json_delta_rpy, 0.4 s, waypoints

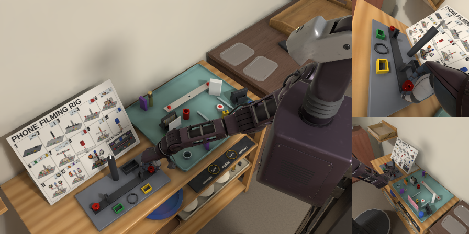R 510 -56 37, 0 1 -100, 93 38 0, 17, tips 13 19 105, 12 59 105, 6 37 59, -8 34 53, -18 34 47. Base. Camera 80 535 1184, 31 -57 -76, -88 -47 -1

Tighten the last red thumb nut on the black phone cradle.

{"arm": {"position": {"x": -0.1, "y": -0.1, "z": 0.0}, "grip": 0.08, "thumb": {"thumb_x": -16.1, "thumb_y": 8.1, "thumb_z": 0.1}, "index": {"index_x": 16.2, "index_y": -7.9, "index_z": 0.2}, "middle": {"middle_x": 0.0, "middle_y": 0.0, "middle_z": -0.8}, "ring": {"ring_x": 0.0, "ring_y": 0.0, "ring_z": 0.1}, "little": {"little_x": 0.1, "little_y": 0.0, "little_z": 0.0}}}
